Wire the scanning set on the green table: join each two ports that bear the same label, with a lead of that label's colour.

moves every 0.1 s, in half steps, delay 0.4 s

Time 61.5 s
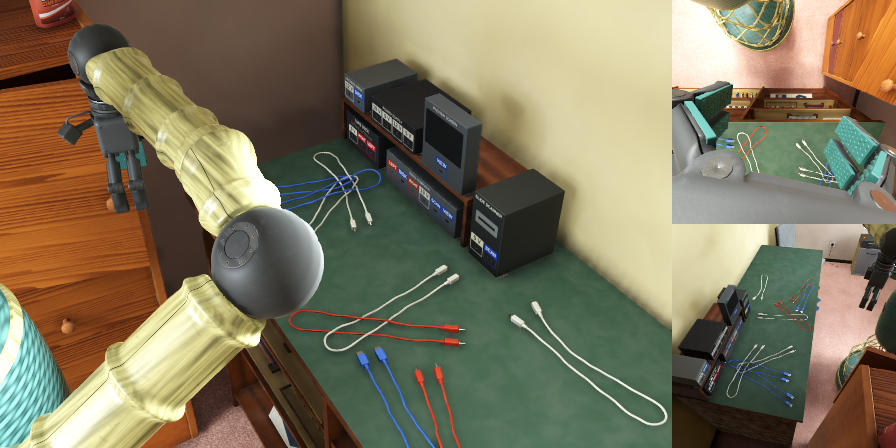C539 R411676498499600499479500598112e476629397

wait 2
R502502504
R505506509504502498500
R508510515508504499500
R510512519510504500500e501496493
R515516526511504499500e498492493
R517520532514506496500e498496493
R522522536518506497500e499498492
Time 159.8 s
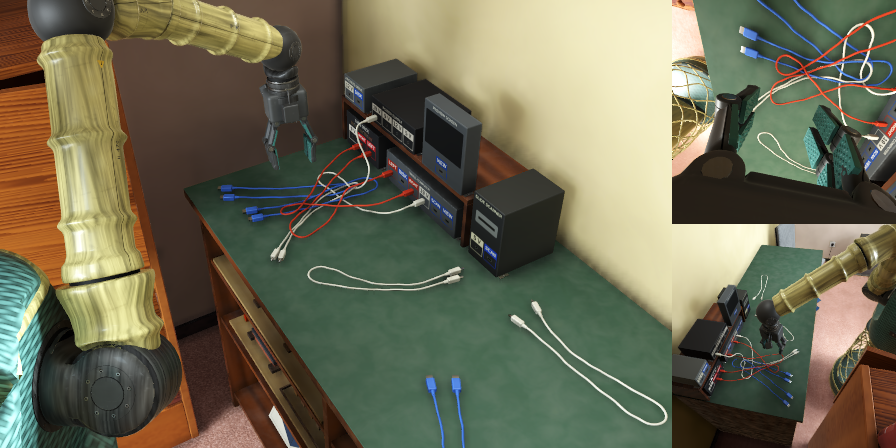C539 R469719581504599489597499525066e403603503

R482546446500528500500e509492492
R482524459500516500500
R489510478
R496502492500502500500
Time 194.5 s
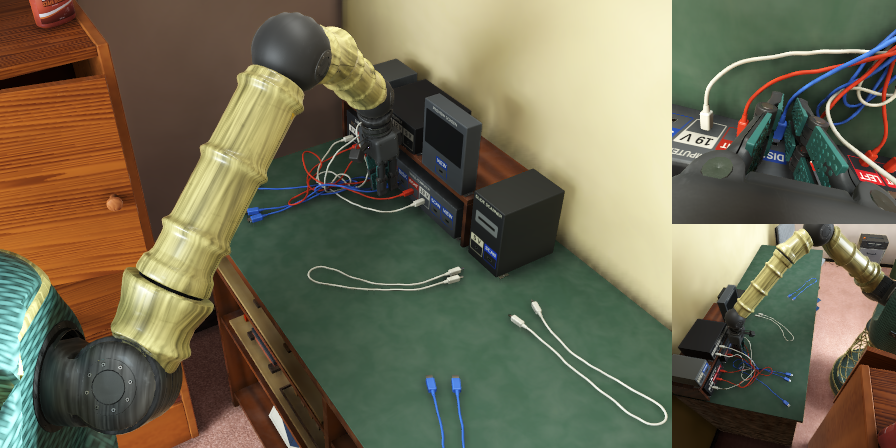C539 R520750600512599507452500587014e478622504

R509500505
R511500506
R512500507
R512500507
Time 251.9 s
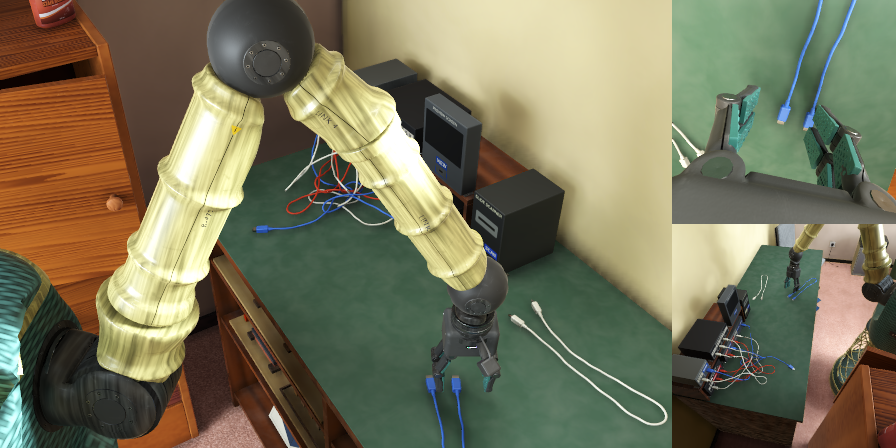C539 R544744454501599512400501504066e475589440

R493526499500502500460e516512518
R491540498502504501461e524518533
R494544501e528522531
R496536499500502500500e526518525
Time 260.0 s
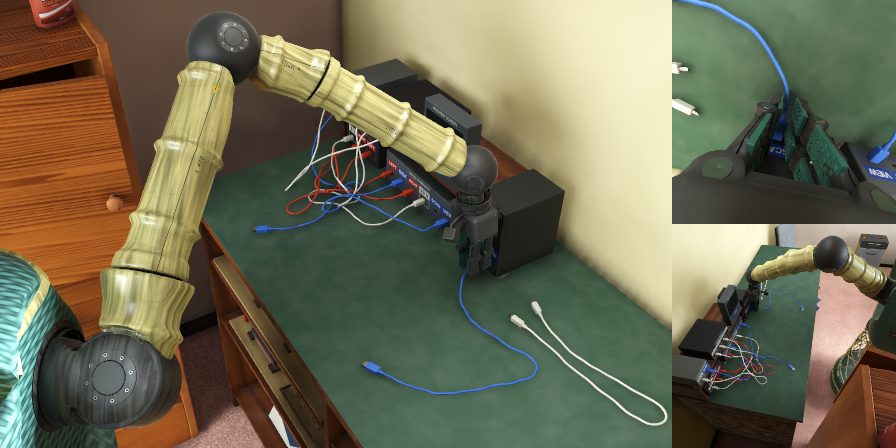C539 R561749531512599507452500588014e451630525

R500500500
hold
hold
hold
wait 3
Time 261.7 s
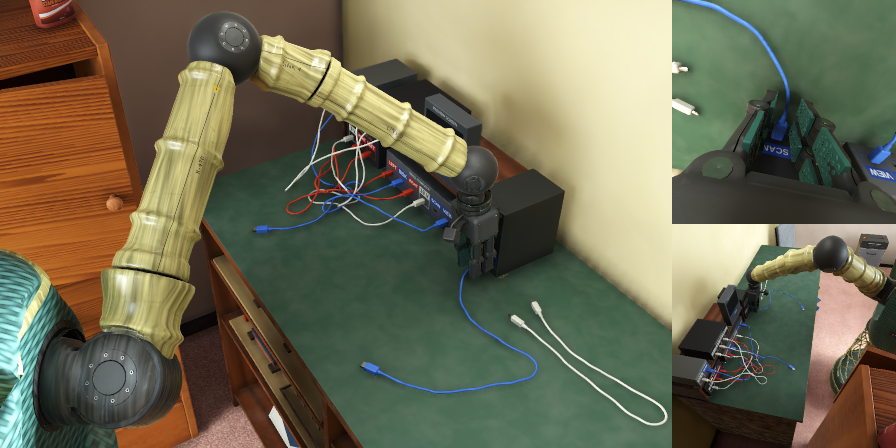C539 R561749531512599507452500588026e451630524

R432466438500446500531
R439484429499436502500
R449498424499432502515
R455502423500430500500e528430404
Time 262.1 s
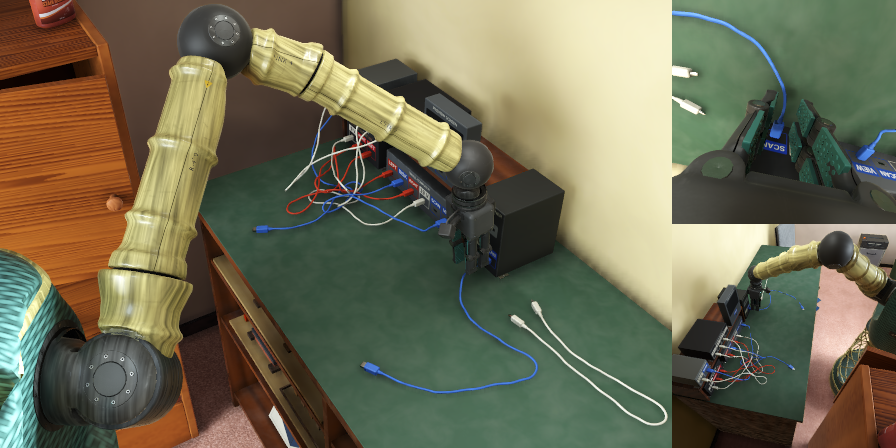C539 R557743529511599507448500585031e447624521

R454500428500430500500
R454500430497428500500
R457500430497428500500e531454401
R458502429499430502500e528460404
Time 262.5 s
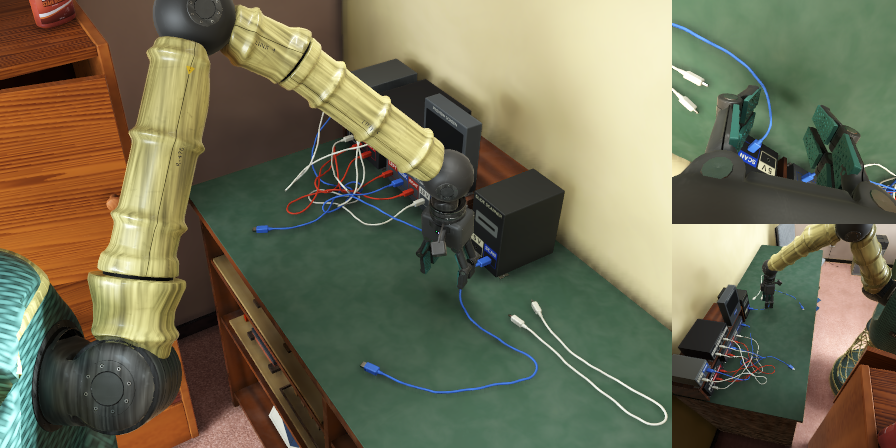C539 R544739513508599511415500553066e446606503

R455502426499430502500e524466405
R453502425500430500500e514472421
R453508422498434499500e499484457
R453514422497442500500e489494491
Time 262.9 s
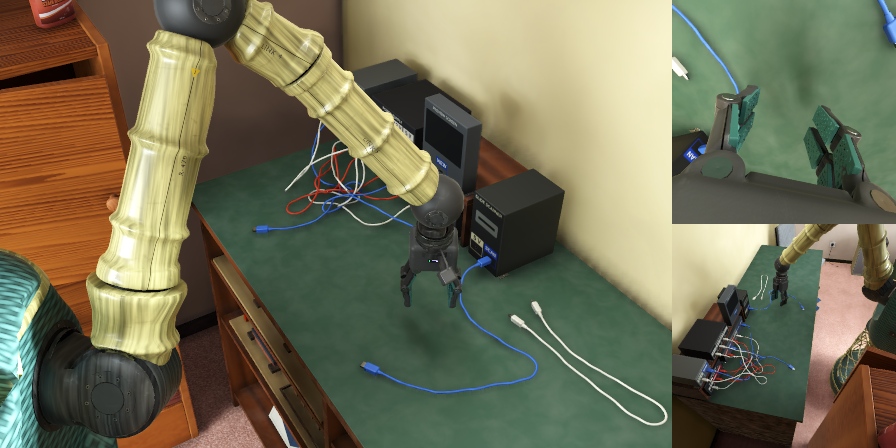C539 R534739497501599513400501501066e452593480

R458518431497454500500e493498499
R470516449500472500500e502498491
R481512466499486502500e506498489
R492506485497494500500e503500497
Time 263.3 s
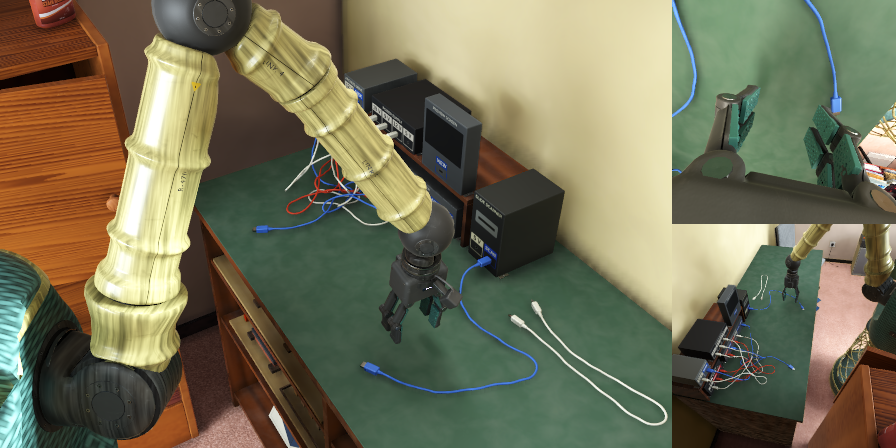C539 R524741480495599512413501450066e456587463

Re500500503
hold
hold
R493512499500492500460
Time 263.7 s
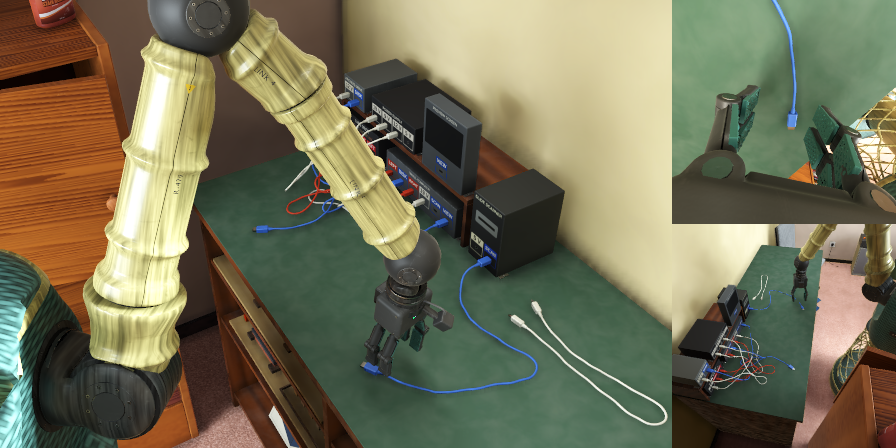C539 R517744468492599510428501430066e456586460

R486524498500484500460
R484530497500480500464
R486532498500480500500e533510491
R488530498500486500500e531512497
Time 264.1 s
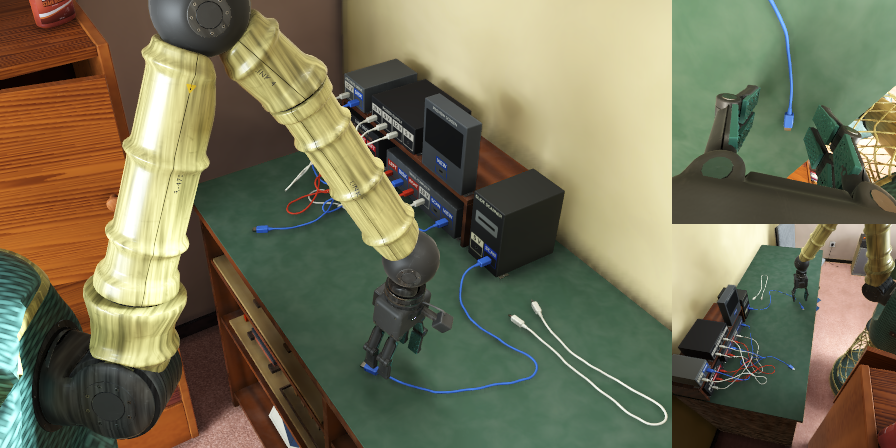C539 R516744468492599509429500430066e456586460

R493526499e528512497
R497520500500498500500e524510499
R500514500e518508500
Re511504499
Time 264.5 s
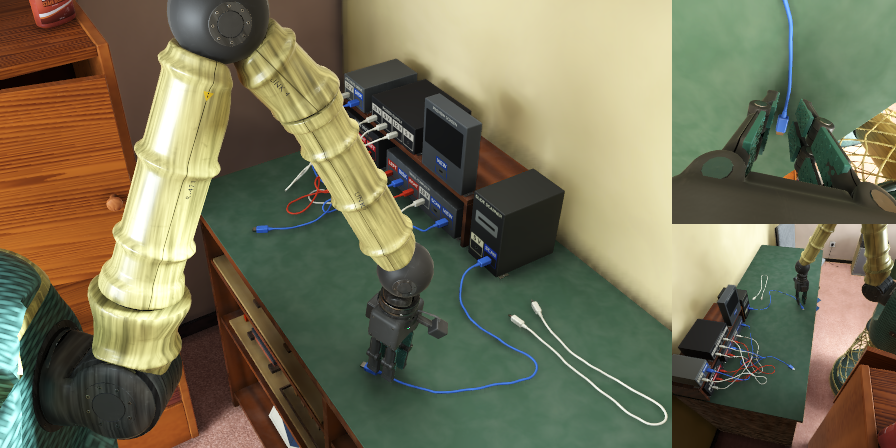C539 R513751468491599507439500421024e462587458

R500504500
R500504500502500501490
R500504500502500501490
R500504500500500500490
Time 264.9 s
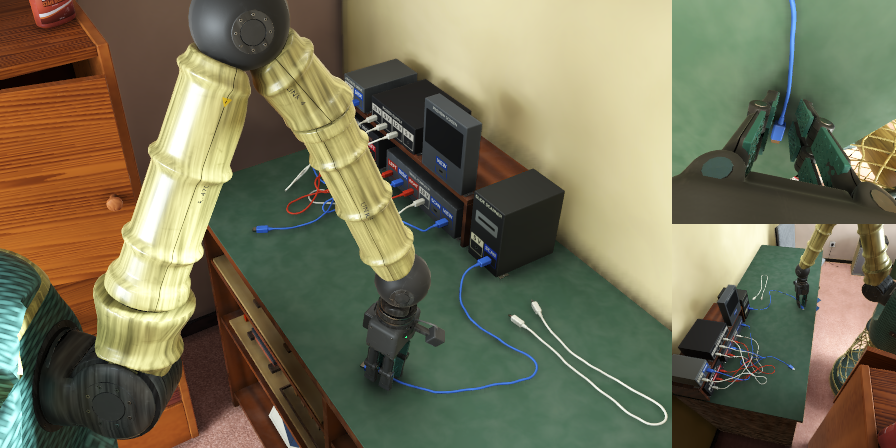C539 R513755468490599507442500419024e467589457

R502504501500500500492
R502504501500500500492
R500504500500502500493
hold
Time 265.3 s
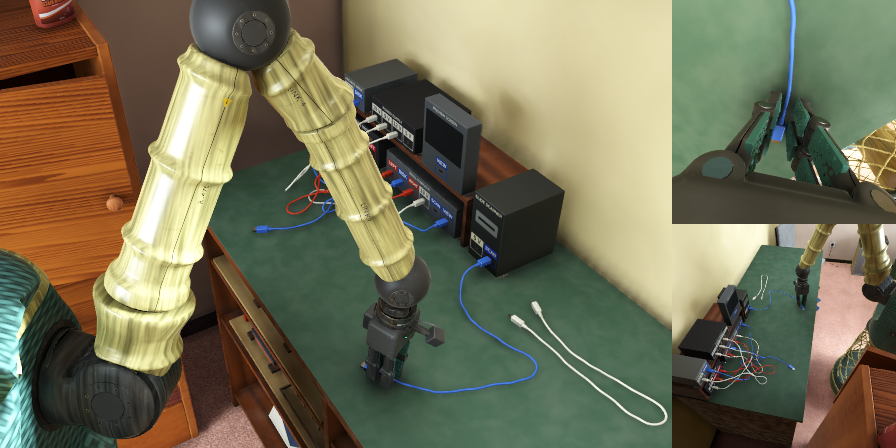C539 R513755467490599507442500419015e468589457

hold
R500504500500500500500
hold
hold
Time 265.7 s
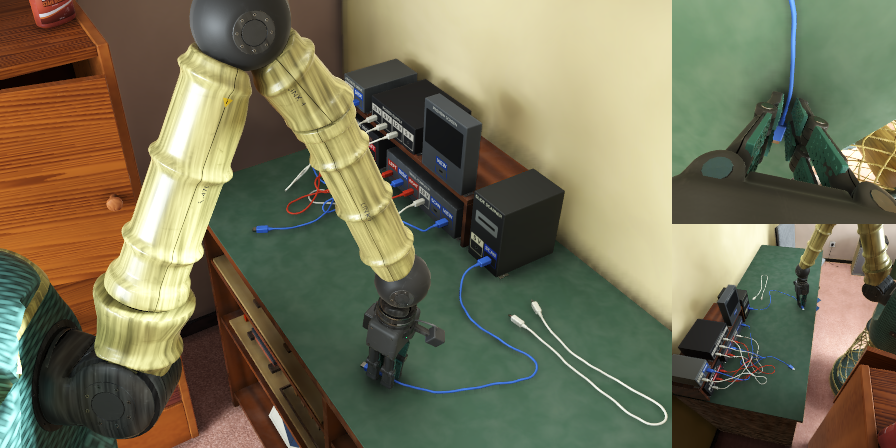C539 R513755467490599507442500419014e468589457

R501480508500504500500
R502452517500510500500e439484517
R503422528500520500500e405478530
R501404540500534500500e386478540
R503410559500544500500e387490557
R507428579500548503500e403508573
R509452596500552503500e423522584
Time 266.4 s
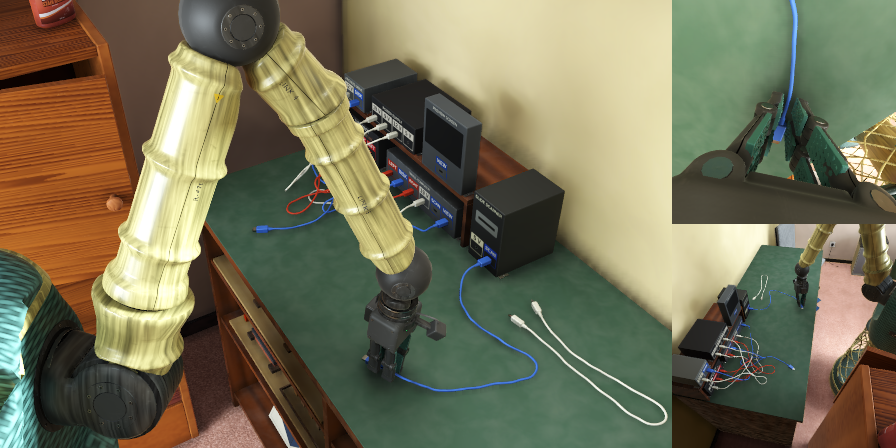C539 R513751469490599507439500421014e461587459

R508470603500556500500e436532587
R508482603500558500500e444540589
R510490604502560501500e450548588
R510502604503560500500e454554589
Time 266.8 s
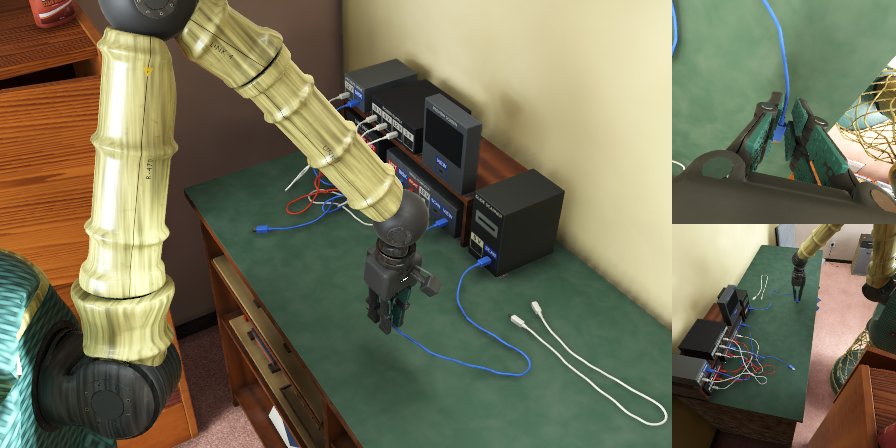C539 R514730485493599510415500447014e433587476

R508510603503560500500e457560589
R509516601501562498500e461564585
R509522601500562500500e465570583
R511528600501560498500e468576580
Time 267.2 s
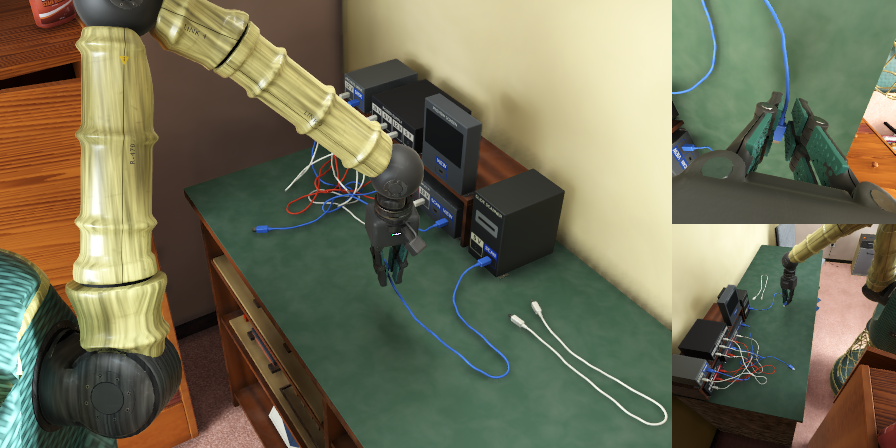C539 R516727505498599512401500484014e423594492

R511530600501558498500e469578575
R509530601501556498500e474580569
R511530603501556498500e480582564
R519536602503552500500e496584561
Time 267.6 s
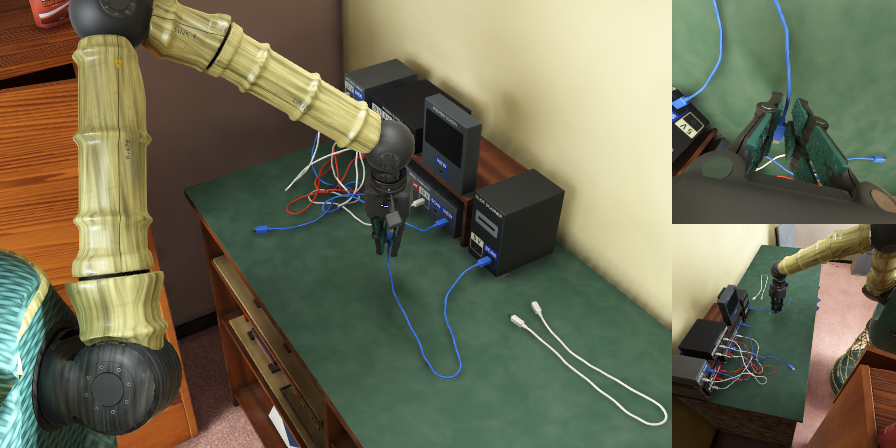C539 R518730528504599512404500529014e414609511

R532542596503548500500e512582557
R548548576501542498500
R559548551501532498500
R553536531503518500500
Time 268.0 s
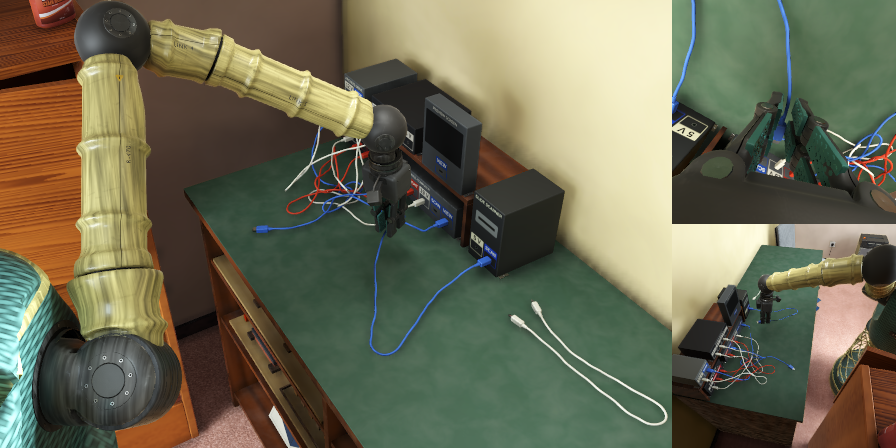C539 R520736550509599509426501567014e408627527

R539522519501508498500
R521508509501502498500
hold
hold
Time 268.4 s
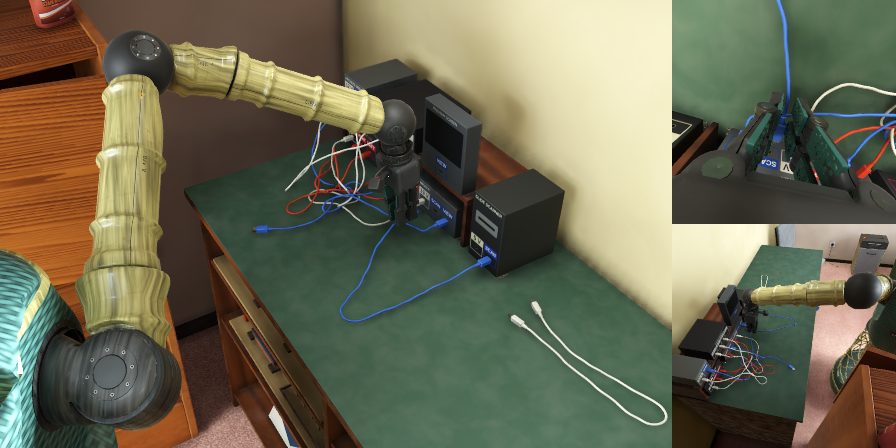C539 R529746568511599506449500586014e414643538

hold
hold
R502500504e499508504
R505498507
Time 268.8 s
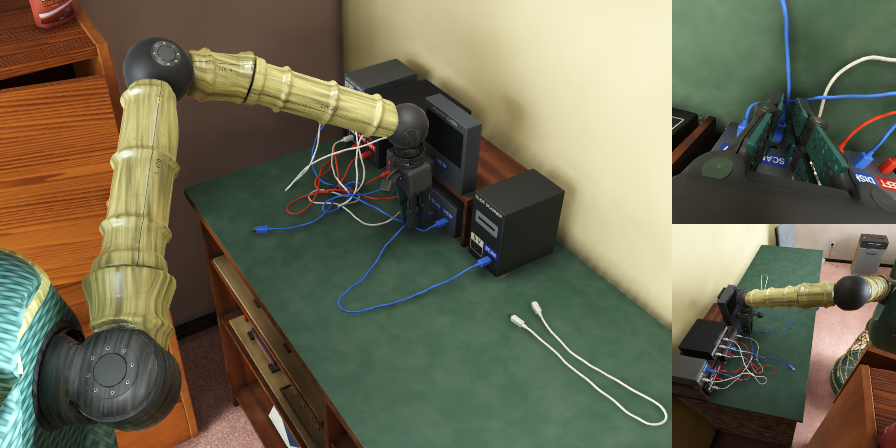C539 R534749570512599507452500588014e419646539

R506500505
R507500504
R507498504
R509498505
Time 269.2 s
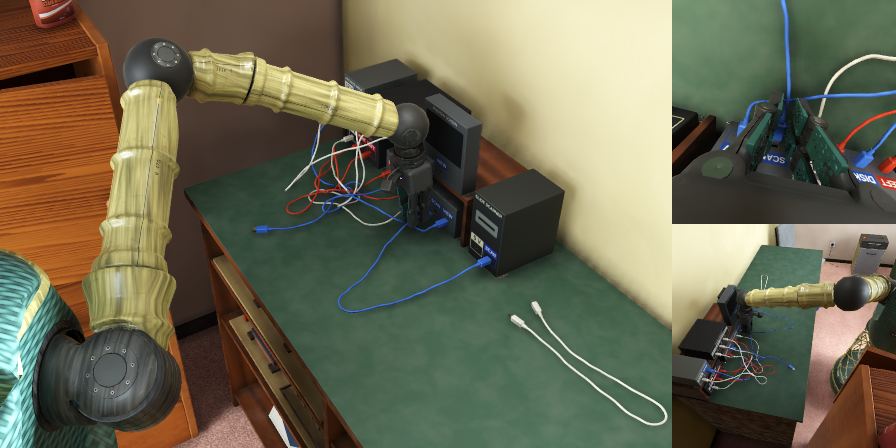C539 R534749571512599507452500588014e419647540

R509498505
R511498506
R512498507
R514498509
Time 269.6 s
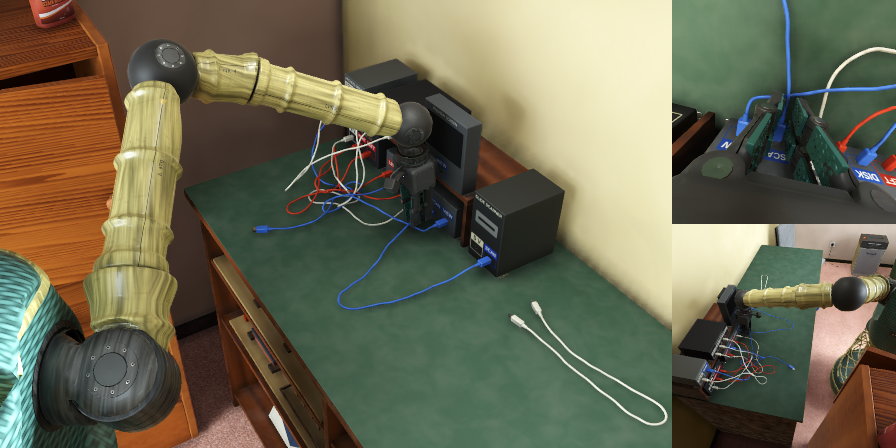C539 R536749572511599506452500588014e421647540

R500500500500500500500
R498500499500500500500
R498500499
hold
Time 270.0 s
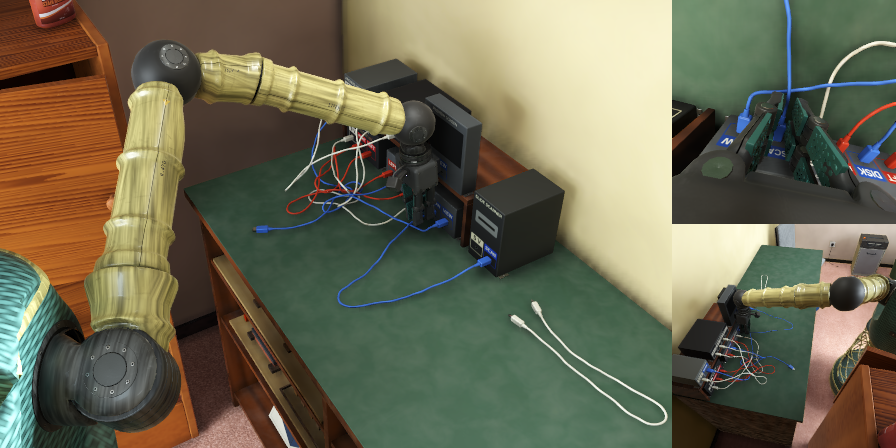C539 R537749573512599506452500588014e422648540

hold
hold
R498500499500500500512
hold
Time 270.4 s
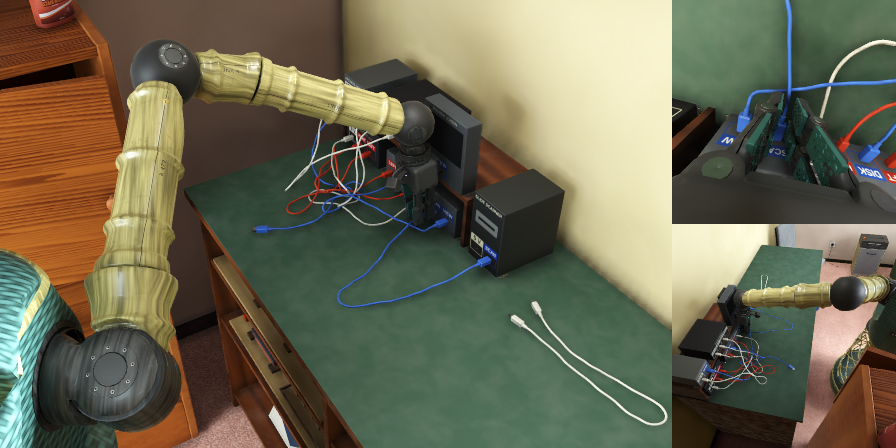C539 R537749573512599506452500588014e422648540

hold
R500498500
hold
R493486496
R478464489500498500511
